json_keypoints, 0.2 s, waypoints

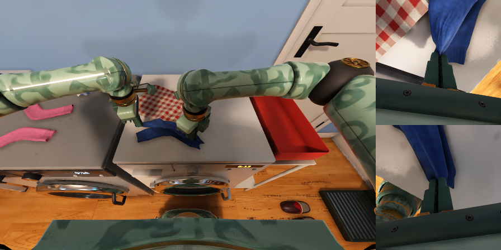R 404 -18 902, 0 1 -100, 76 -65 -1, 3. L 460 192 902, 0 -1 -100, -98 -21 1, 3. Base. Head 0 54. Camera 167 0 1295, 58 0 -81, 0 -100 0
{"right": {"points": [404.5, -19.5, 1022.1, 395.6, -10.7, 902.2, 412.8, -25.6, 902.0]}, "left": {"points": [459.9, 193.5, 1021.8, 448.3, 189.5, 901.9, 470.9, 194.4, 901.8]}, "base": [0.0, 0.0, 0.000], "head": [0.000, 0.948]}

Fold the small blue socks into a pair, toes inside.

{"right": {"points": [397.5, -29.2, 1014.8, 386.8, -19.9, 895.0, 407.1, -35.9, 894.7]}, "left": {"points": [427.3, 196.3, 1015.1, 415.3, 190.7, 895.3, 435.6, 198.5, 894.9]}, "base": [0.1, 0.0, 0.000], "head": [0.012, 0.941]}
